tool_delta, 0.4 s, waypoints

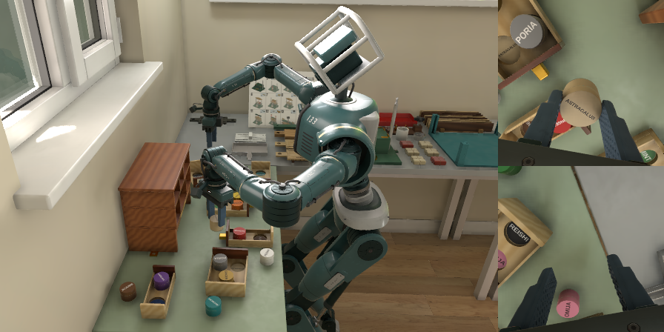R -147 729 1569, -1 100 0, 20 0 98, 56. L -90 737 1033, -1 100 0, -66 -1 75, 41. Base. Camera 851, 1 47 88, 100 -1 0

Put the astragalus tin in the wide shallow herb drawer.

R500500500 L513402508500500494491 B500500500
